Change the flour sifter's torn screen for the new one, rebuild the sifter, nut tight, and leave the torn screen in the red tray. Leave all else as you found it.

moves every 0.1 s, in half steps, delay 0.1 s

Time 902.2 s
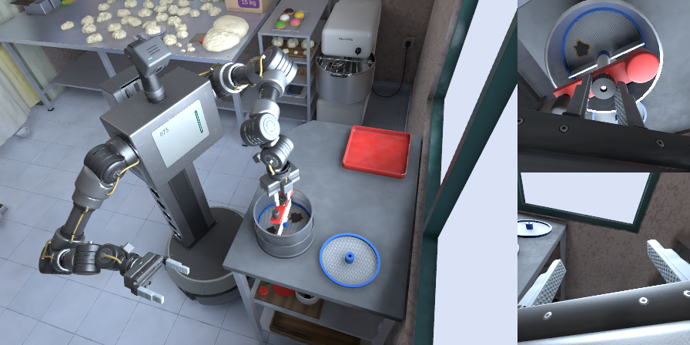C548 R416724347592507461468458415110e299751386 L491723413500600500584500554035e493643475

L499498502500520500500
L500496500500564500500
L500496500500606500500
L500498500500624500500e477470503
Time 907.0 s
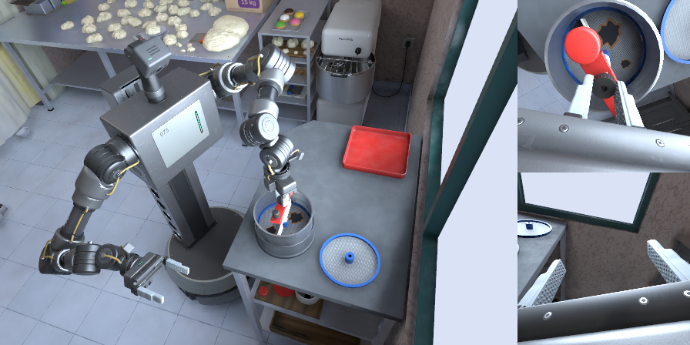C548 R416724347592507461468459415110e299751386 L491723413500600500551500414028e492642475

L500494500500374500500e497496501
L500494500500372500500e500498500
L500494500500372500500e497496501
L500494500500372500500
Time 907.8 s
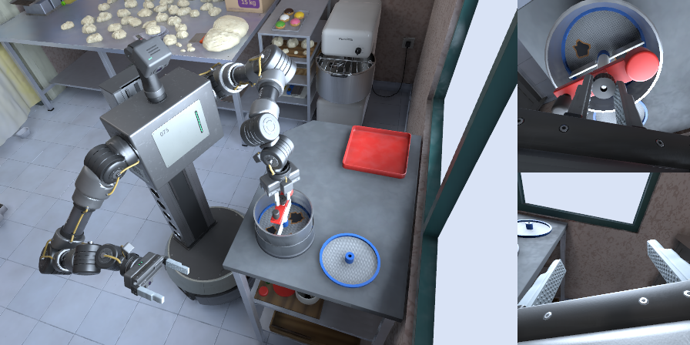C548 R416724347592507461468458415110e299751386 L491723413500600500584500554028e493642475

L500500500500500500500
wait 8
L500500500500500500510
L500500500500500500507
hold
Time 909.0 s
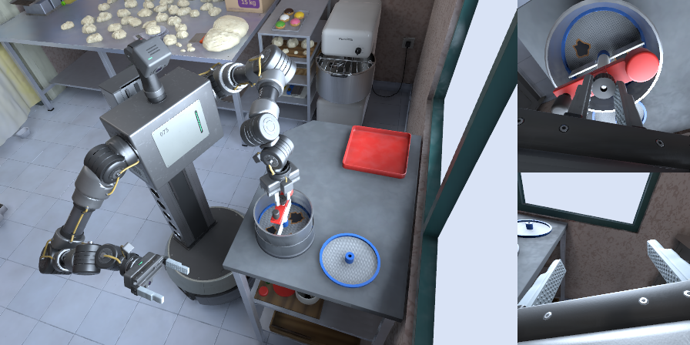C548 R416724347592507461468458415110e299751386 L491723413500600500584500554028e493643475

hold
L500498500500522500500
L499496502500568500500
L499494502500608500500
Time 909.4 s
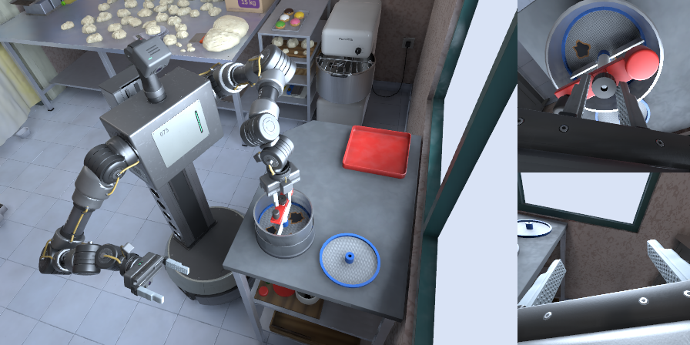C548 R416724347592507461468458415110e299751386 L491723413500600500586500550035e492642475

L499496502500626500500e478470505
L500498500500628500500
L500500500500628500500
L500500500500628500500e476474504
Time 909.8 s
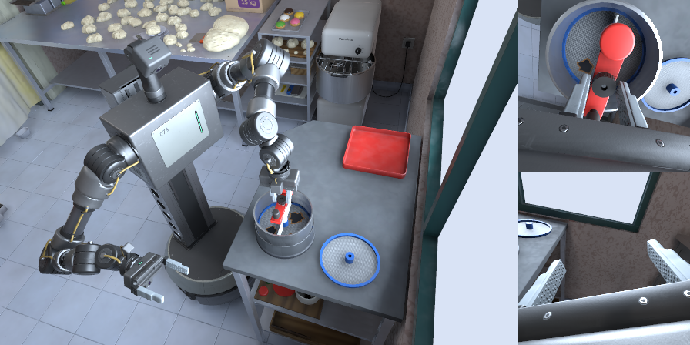C548 R416724347592507461468458415110e299751386 L490723413500600501593500462035e488637475

L502500501500626500500
L501500503500626500500e488486504
L500500500499626502500e499496502
L500500500499628502500e503502502
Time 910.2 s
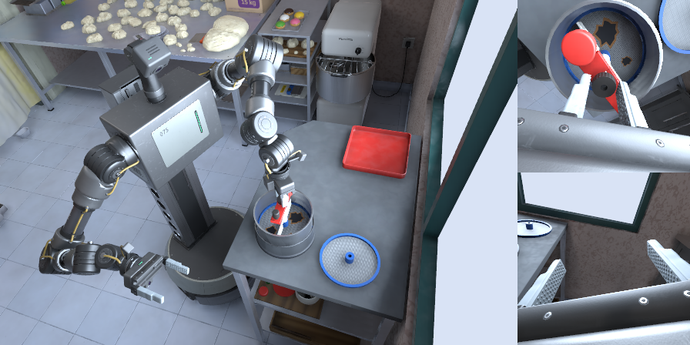C548 R416724347592507461468459415110e299751387 L490723413500600500530500404035e484633476

L502500501500628500500e502500501
L500500500500628500500e502502501
L500500500500626500500
L500502500500626500500e499498502
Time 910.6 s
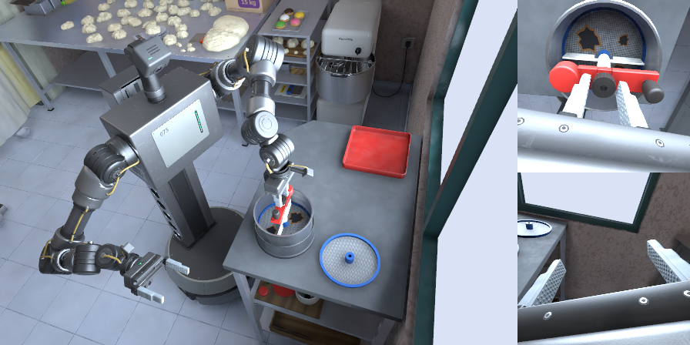C548 R416724347592507461468458415110e299751386 L491723413500600500445500417035e485633476

L500500500500628500500e503502502
L500500500500628500500e508506502
L500500500500628500500
L500500500500628500500e499498502
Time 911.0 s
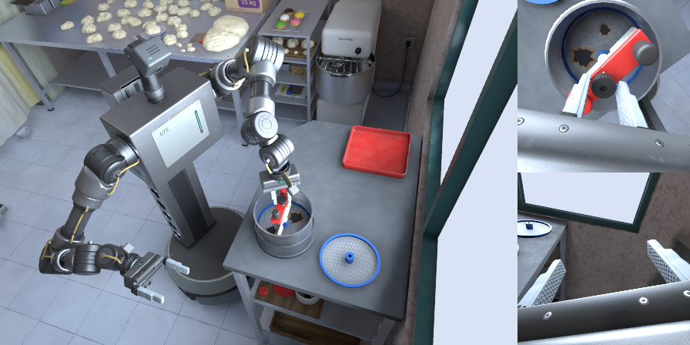C548 R416724347592507461468459415110e299751386 L491723413500600500402500479035e485633476

L499500502500626500500e502500501
L499500502499626502500e504502500
L502500501500626500500e502500501
L500500500500628500500e501502498
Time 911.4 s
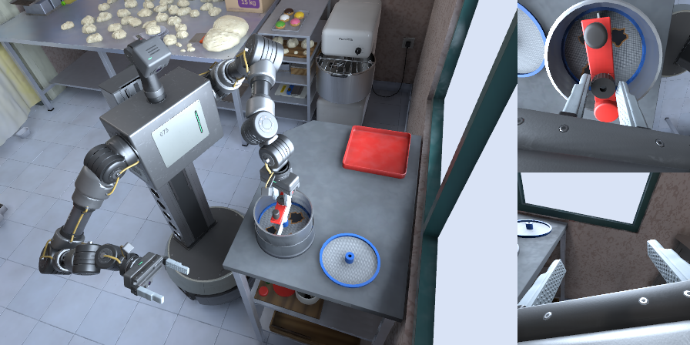C548 R416724347592507461468458415110e299751386 L491723413500600500429500570035e485633476

L500500500500628500500e497500498
L500500500500604500482
L500500500500558500500
L500500500500520500500
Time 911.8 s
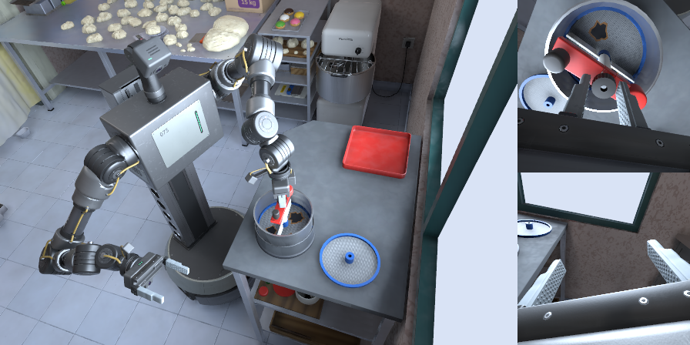C548 R416724347592507461468459415110e299751386 L491723413500600500494500600035e484633476

L500500500
hold
hold
L500500500500476500500
L500500500500430500500
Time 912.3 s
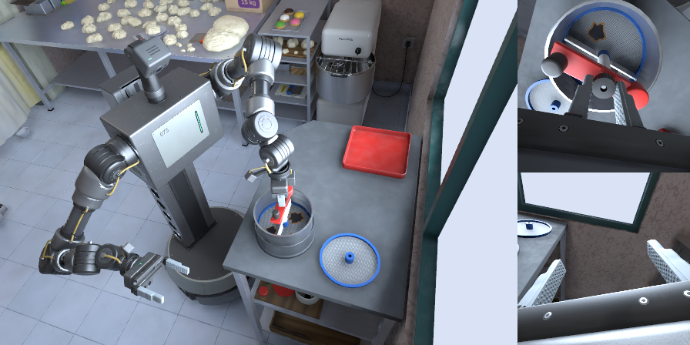C548 R416724347592507461468458415110e299751386 L491723413500600500503500600028e483632476

L500500500500392500500
L500500500500378500500
L500498500500372500500
L500498500500372500500
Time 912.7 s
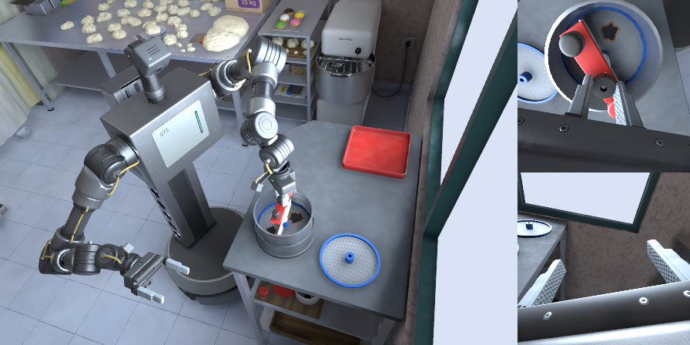C548 R416724347592507461468458415110e299751386 L491723413500600500453500588028e487636476

L500498500500372500500
L500498500500374500500
L500498500500374500500e512512500
L500498500498374499500e503500502
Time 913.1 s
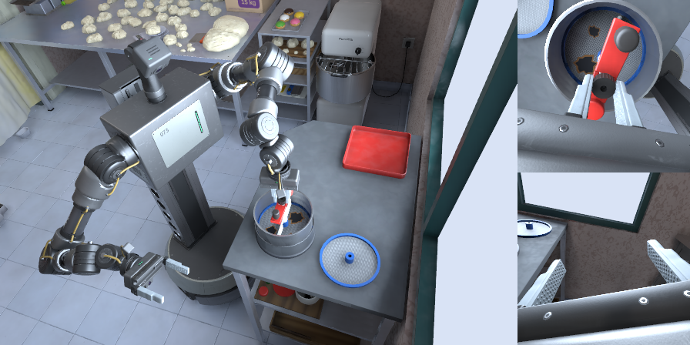C548 R416724347592507461468458415110e299751386 L491723413500600500400500508028e491641475

L500498500500372500500e500498500
L500498500500372500500e498500499
L500498500500372500500e497496501
L500498500500372500500e498498499
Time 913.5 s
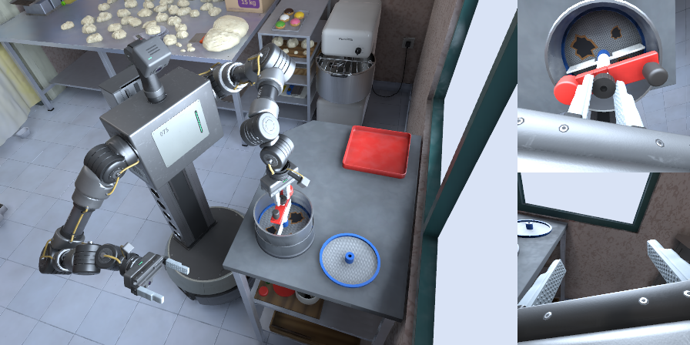C548 R416724347592507461468458415110e299751386 L491723413500600500430500428028e492641475

L500496500501372498500e498500499
L500496500500374500500e498498499
L500496500500372500500e497498498
L500496500500372500500e498500496
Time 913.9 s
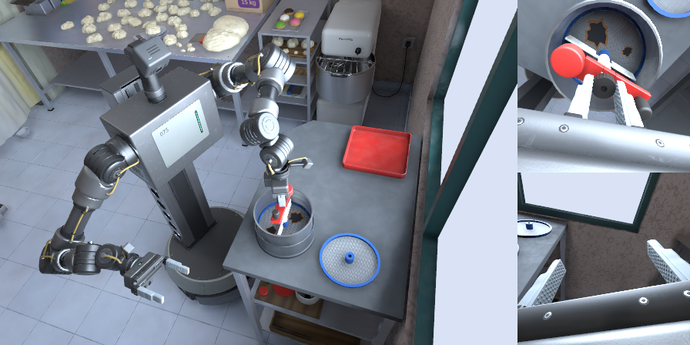C548 R416724347592507461468458415110e299751386 L491723413500600500511500401028e492641475

L500496500500372500500e497498498
L500496500500372500500e496496500
L500496500500372500500e497498498
L500496500500372500500e498498499
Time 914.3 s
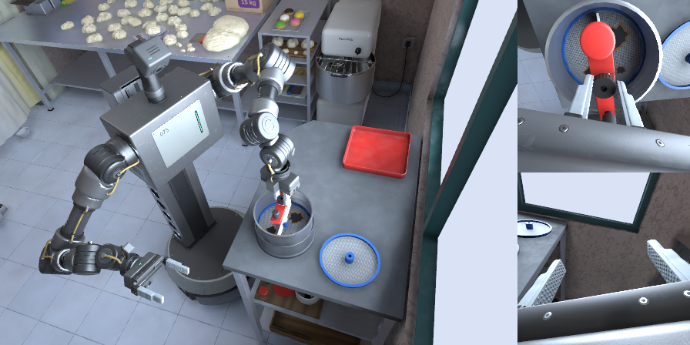C548 R416724347592507461468458415110e299751386 L491723413500600500584500445028e492641475

L500496500500372500500e498496499
L500494500500372500500
L500494500500394500500e504508498
L500494500500440500500
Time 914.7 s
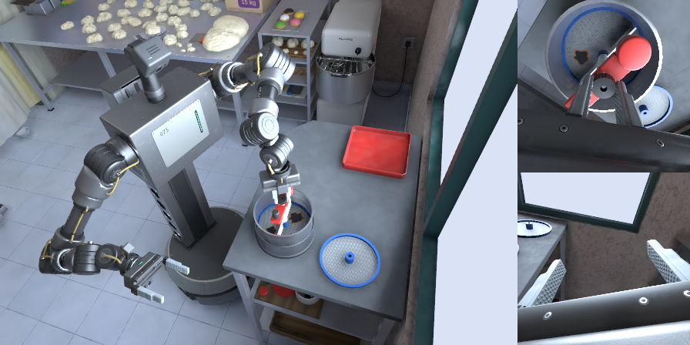C548 R416724347592507461468458415110e299751387 L491723413500600500595500530028e492642475

hold
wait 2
L500500500500500500500
hold
hold
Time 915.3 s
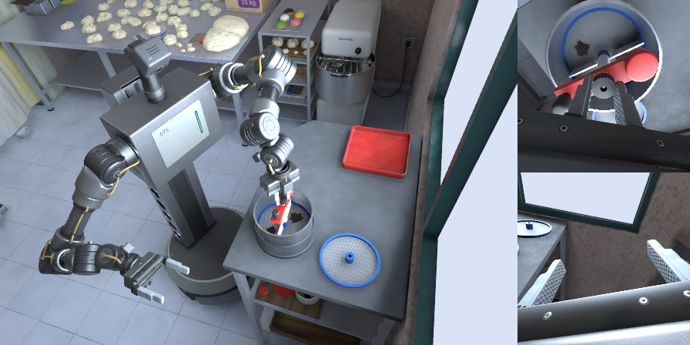C548 R416724347592507461468458415110e299751386 L491723413500600500584500554028e493643475

hold
L500500500500500500510
L500500500500500500507
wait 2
L499498502500516500500
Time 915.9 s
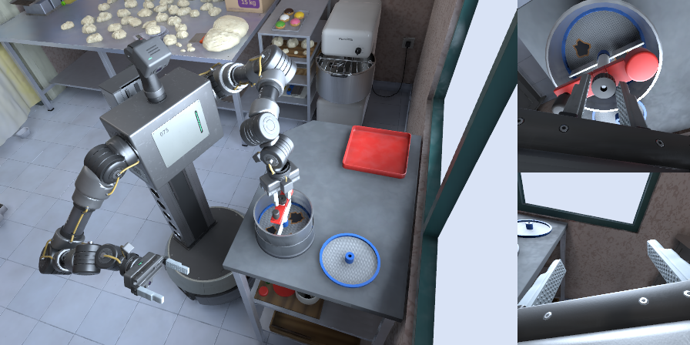C548 R416724347592507461468458415110e299751386 L491723413500600500584500554035e493643475

L499496502500560500500
L500496500500602500500
L500498500500622500500e477472503
L500500500500626500500
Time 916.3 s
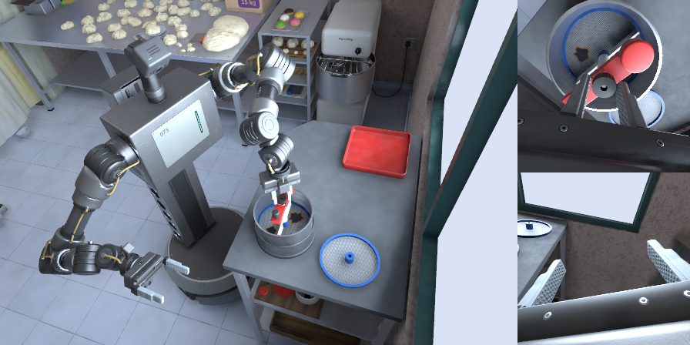C548 R416724347592507461468458415110e299751386 L491722413500600500595500531035e491641475

L500500500500628500500
L500500500500626500500
L502500501500626500500e475474503
L501500503500626500500e481480505
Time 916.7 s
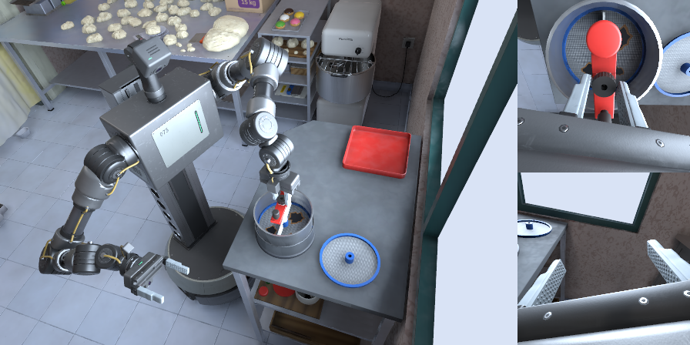C548 R416724347592507461468458415110e299751386 L491722413500600500578500438035e487636476

L500498500500628500500e493492503
L500500500499628502500e502500501
L500500500499626502500e501498503
L502502501500626500500e499498502
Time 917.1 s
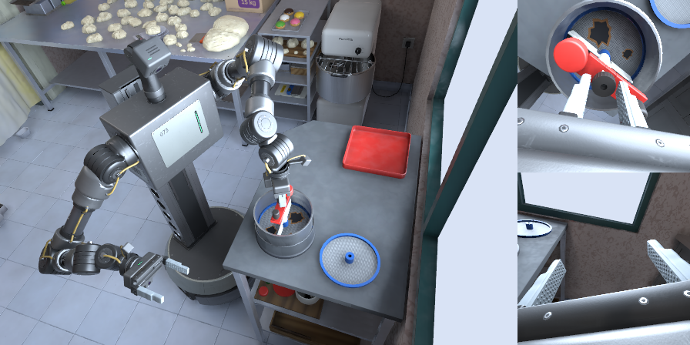C548 R416724347592507461468458415110e299751386 L490722413500600500512500401035e485633476

L500500500500628500500e500500500
L500500500500626500500e500500500
L500500500500628500500e502500501
L500500500500628500500e502500501
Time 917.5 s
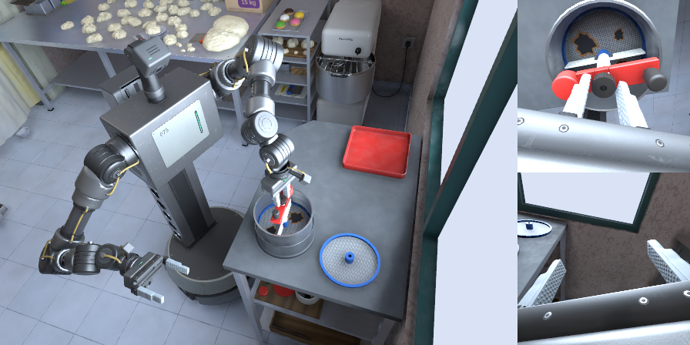C548 R416724347592507461468458415110e299751386 L491723413500600500424500435035e484633476

L499500502500628500500e502500501
L499500502500626500500e501500503
L500500500500626500500e502500501
L500500500500628500500
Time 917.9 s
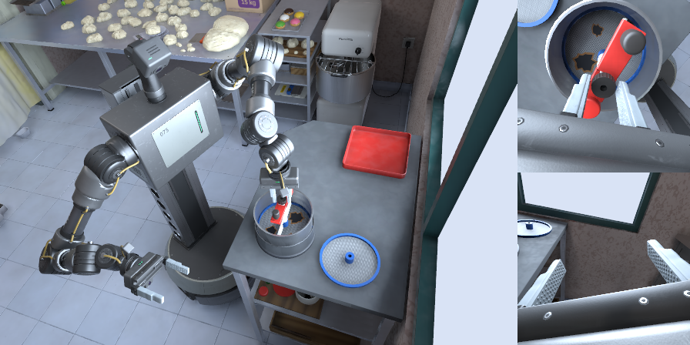C548 R416724347592507461468459415110e299751386 L491723413500600500400500507035e485633476

L500500500500628500500e497498501
L499500502500628500500e503504499
L500500500501626503500e507506500
L502500501502612501482
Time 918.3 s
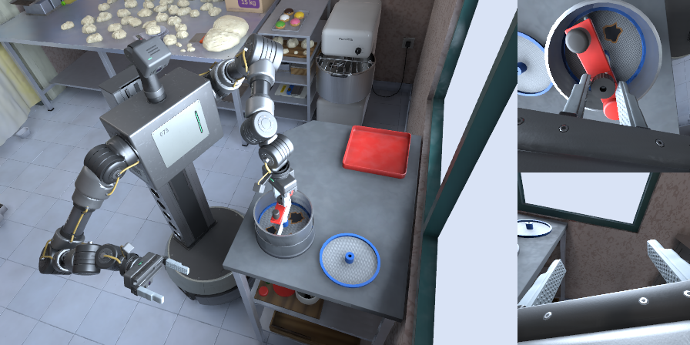C548 R416724347592507461468459415110e299751386 L490723413500600500452500588035e484633476

L502500501500570500500
hold
hold
L500500500
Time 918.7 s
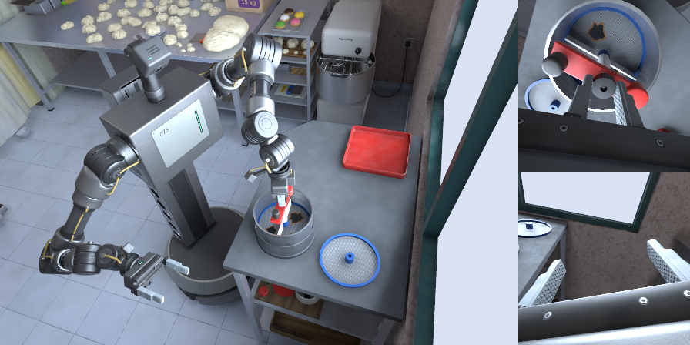C548 R416724347592507461468458415110e299751387 L491723413500600500502500600029e483632476

hold
L500500500500486500500
L500500500500442500500
L500498500500398500500
L500498500500376500500
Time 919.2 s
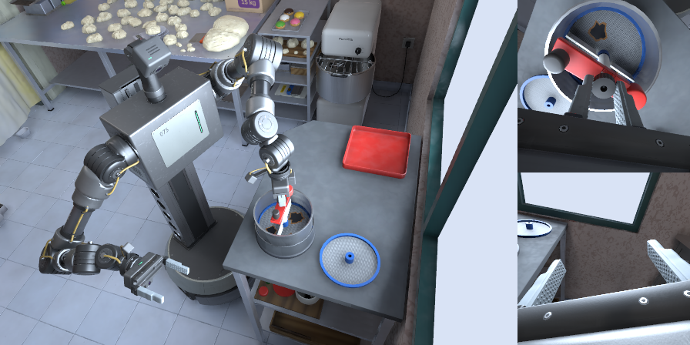C548 R416724347592507461468458415110e299751387 L491723413500600500487500599028e484633476

L500498500500374500500
L500498500500372500500
L500498500500372500500
L500498500500372500500
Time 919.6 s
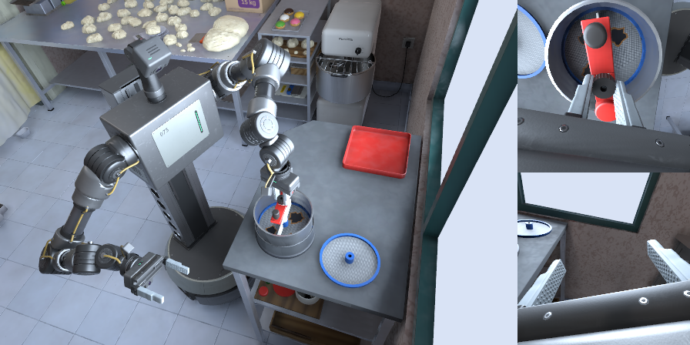C548 R416724347592507461468458415110e299751386 L491723413500600500416500554028e489638476

L500498500500374500500e510514499
L500496500500372500500e502502501
L500496500500374500500e498500499
L500496500501372498500e498500499
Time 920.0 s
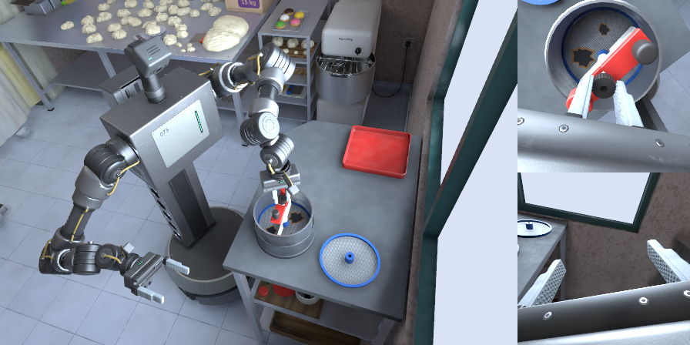C548 R416724347592507461468458415110e299751386 L491723413500600500405500469028e492641475

L500496500500372500500e496496500
L500496500500372500500e496496500
L500496500501374498500e497498498
L500494500500374500500e498496499
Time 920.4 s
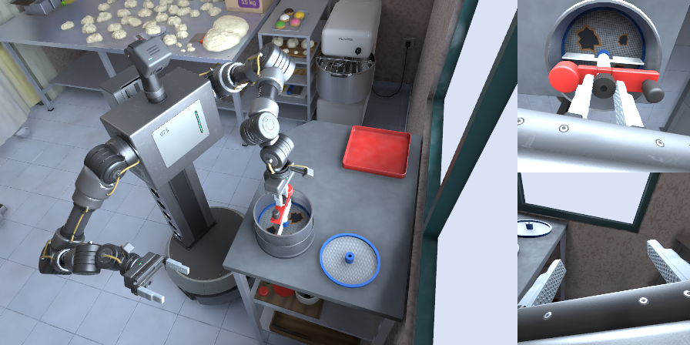C548 R416724347592507461468458415110e299751386 L491723413500600500464500407028e492641475

L500494500500372500500e496496500
L500494500501372498500e495498497
L500494500500372500500e497498498
L500494500500374500500e496494500
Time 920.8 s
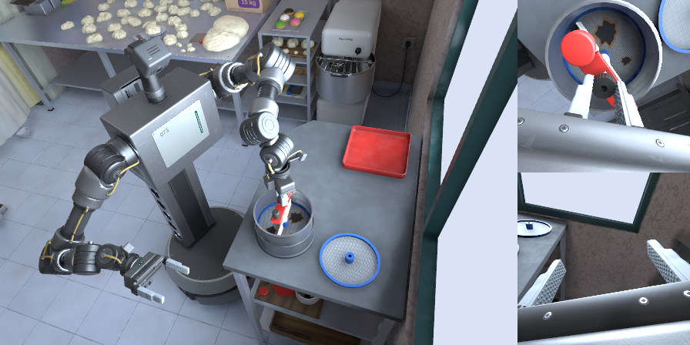C548 R416724347592507461468458415110e299751386 L491723413500600500540500408028e492641475

L500494500500374500500e496496500
L500494500500374500500e498498499
L499498502500372500500e498500499
L500500500500372500500e503506499
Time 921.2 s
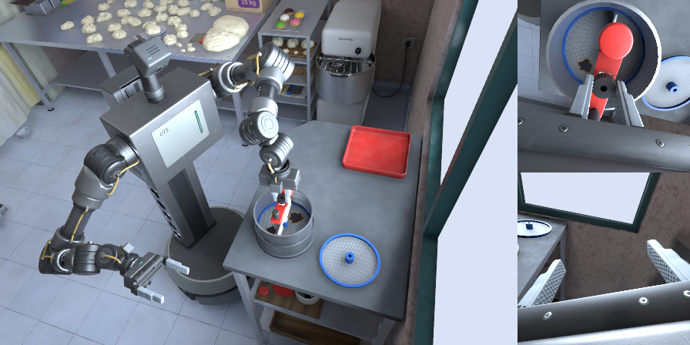C548 R416724347592507461468458415110e299751386 L491722413500600500598500483028e491641475

L500500500500388500500e503506499
L500500500500432500500
L499500502500474500500
hold
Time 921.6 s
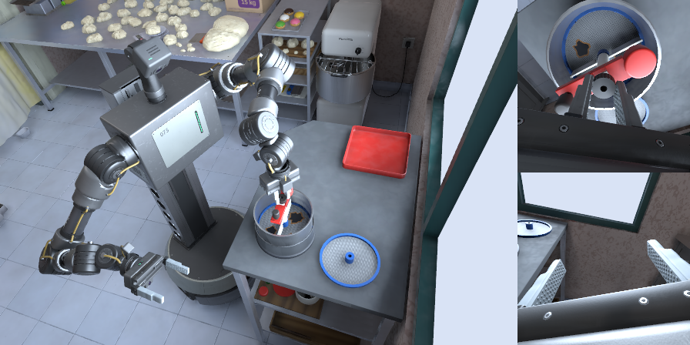C548 R416724347592507461468458415110e299751386 L491722413500600500585500553028e492642475

hold
L500494500
L499486502500502500500
L500476507500508500500
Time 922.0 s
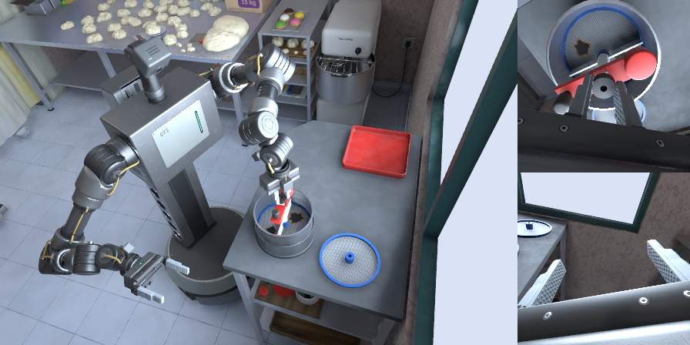C548 R416724347592507461468458415110e299751386 L491721413500600500584500554028e492642475

L503470518500518500500
L510470538500536500500
L512476561500554500500
L516492586502574501500e538464581
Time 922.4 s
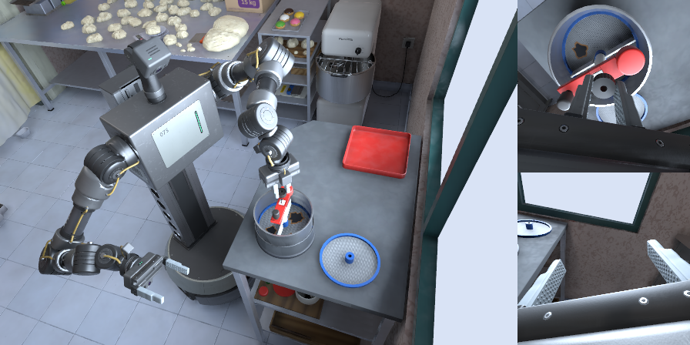C548 R416724347592507461468459415110e299751386 L491717415500600500588500547028e492637479

L517510604502588501500e544470594
L514532613502598501500e550484595
L508550612502602501500e550498591
L501570603502604501500e548512575
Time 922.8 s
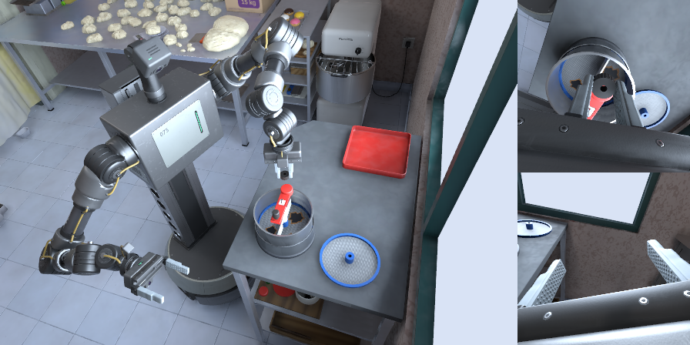C548 R416724347592507461468459415110e299751386 L494718436501600500599499486028e501632497

L497584594502604501500e545524557
L493594582500602500500e543536537
L492604572500598500500e541548520
L492612556500584500500e539560500
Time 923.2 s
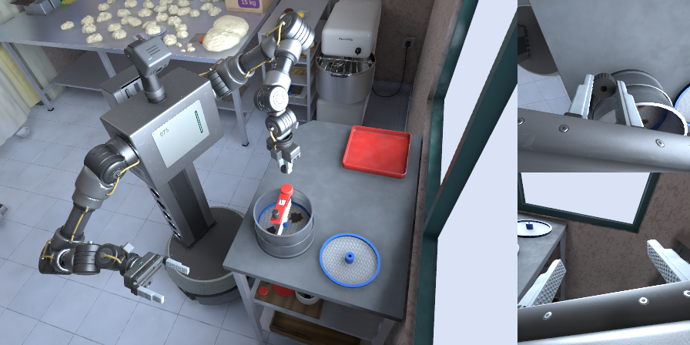C548 R416724347592507461468458415110e299751386 L494734455500600500565500424028e510636509

L495614544502568501500e539572486
L497608528502544501500e543586484
L498596520500524500500e539592486
L498572511498510499500
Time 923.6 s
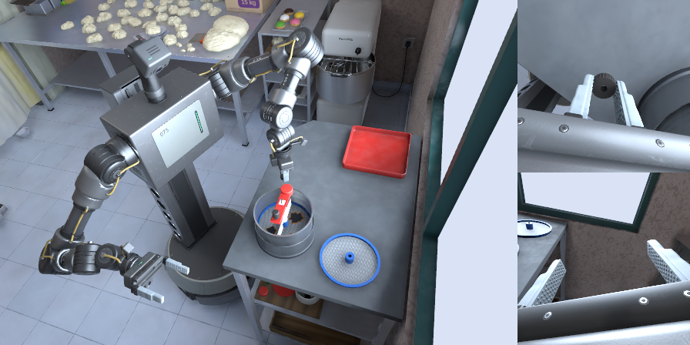C548 R416724347592507461468458415110e299751386 L493756464500600500522501402028e518651507

L500550504
L500526500
L500514500
L500504500
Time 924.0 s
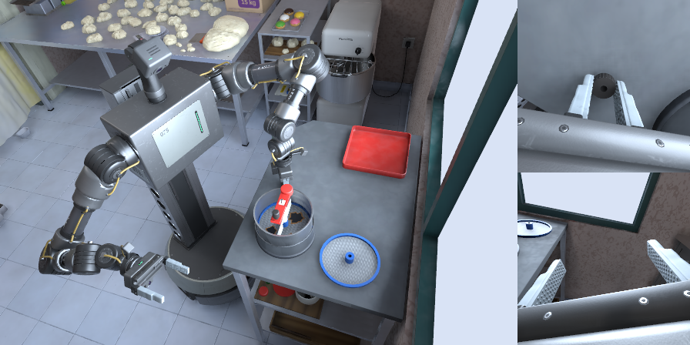C548 R416724347592507461468458415110e299751386 L493768466500600500518500402028e522662505

hold
hold
L500500500500500500516
hold
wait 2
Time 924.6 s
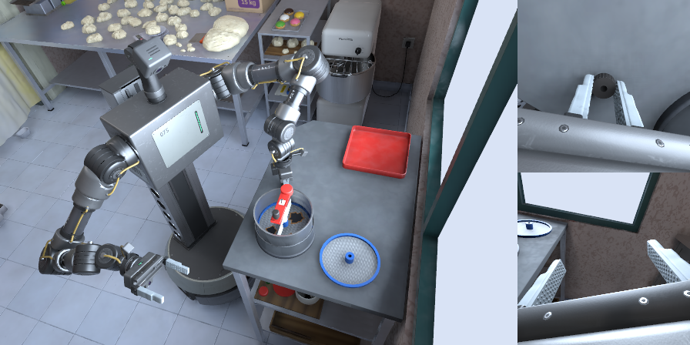C548 R416724347592507461468458415110e299751386 L493768466500600500518500402028e522662505

hold
hold
hold
hold
hold
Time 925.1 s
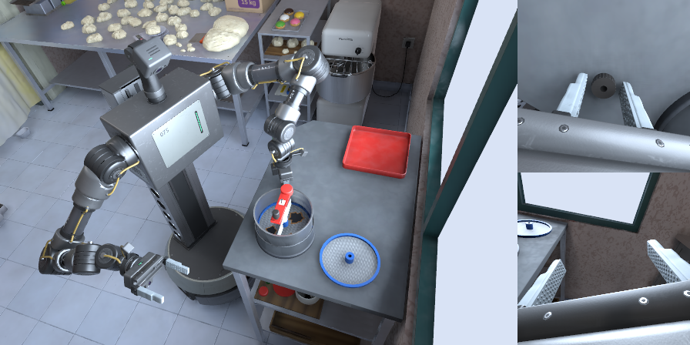C548 R416724347592507461468458415110e299751386 L493768466500600500518500402044e522662505

hold
L500490500
L500480500
L498464499500506500500
L496448495497514501493
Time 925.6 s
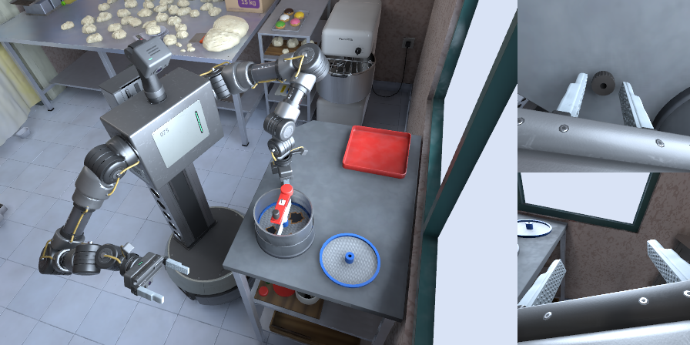C548 R416724347592507461468458415110e299751386 L493766466500600500518500402044e522661506

L493426484494530499500
L487414471489550498500
L477408453486572496500e473432514
L468408437483590494493e469436505
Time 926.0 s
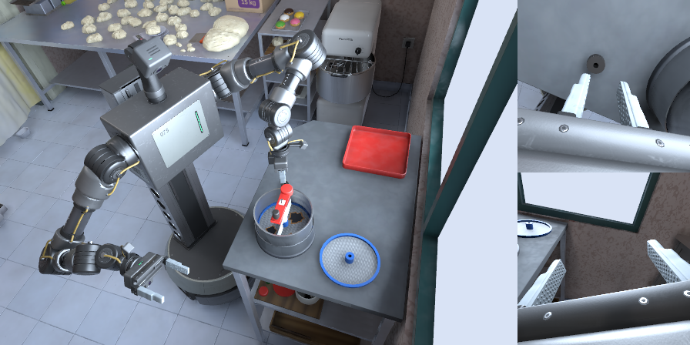C548 R416724347592507461468458415110e299751386 L491751461501600494491494401037e519651510

L460414420478600489500e466444491
L454422409478606487500e464456478
L447436403476606481500e462466463
L442448398477604477500e462476451
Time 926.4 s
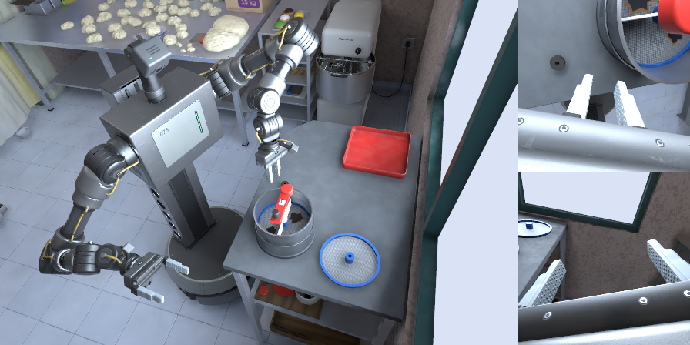C548 R416724347592507461468459415110e299751386 L483734445499598480429485431030e512640508

L441470399478596475500e466490440
L445488404479588476500e468500437
L457508420484568481500
L468520437488548486500
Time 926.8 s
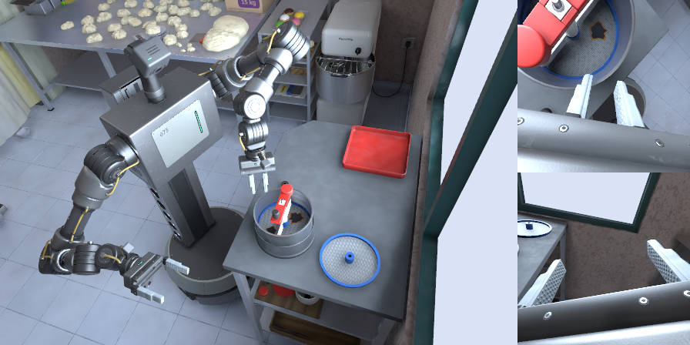C548 R416724347592507461467458415110e299751386 L472729428498595468402493484030e505636497

L483524459492528490500
L493520477496512495500
L498512492498504499500
hold
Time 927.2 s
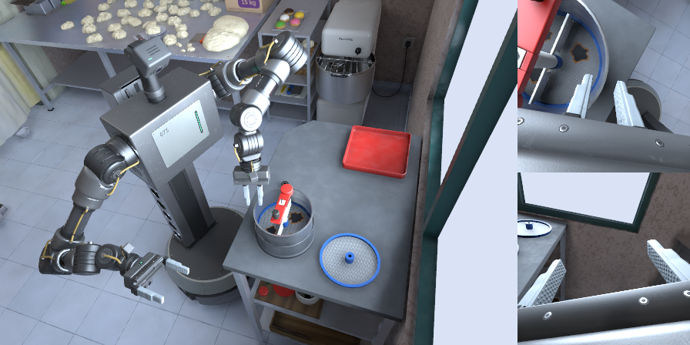C548 R416724347592507461468459415110e299751386 L468732418497593463400500508030e502640489

hold
hold
hold
L499508497
L500518493
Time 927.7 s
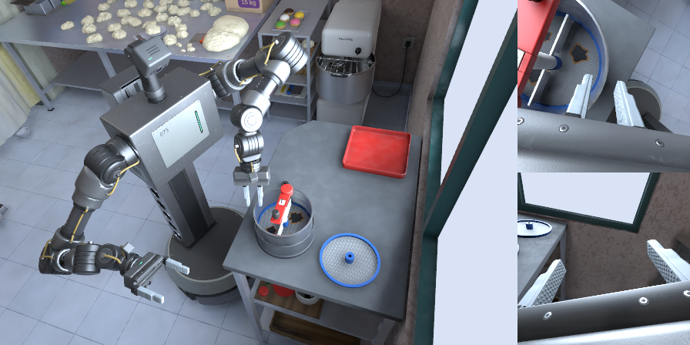C548 R416724347592507461468458415110e299751386 L467733418497593463400500509030e503641488

L498534487
L499544483
L498546480
L499542483
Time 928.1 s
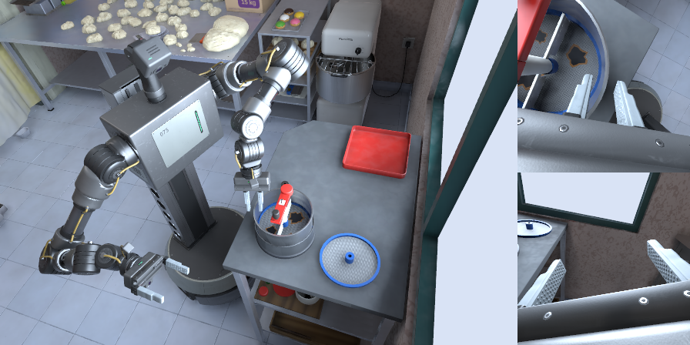C548 R416724347592507461468458415110e299751386 L467739415497593463400500509030e503645484

L499530490
L499518495
L499508497
hold
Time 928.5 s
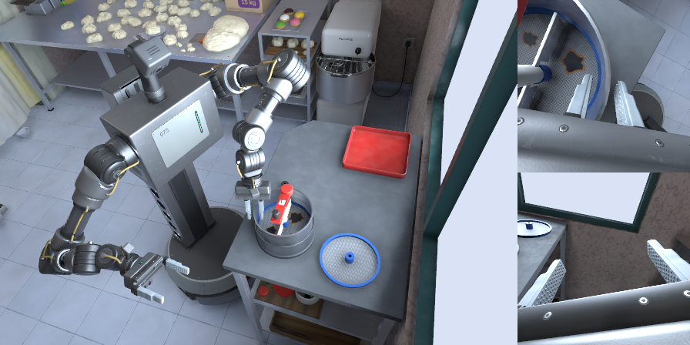C548 R416724347592507461468458415110e299751386 L467745413497593463400500508030e503650480

hold
L500498500500498500470
hold
L500500500500500500500
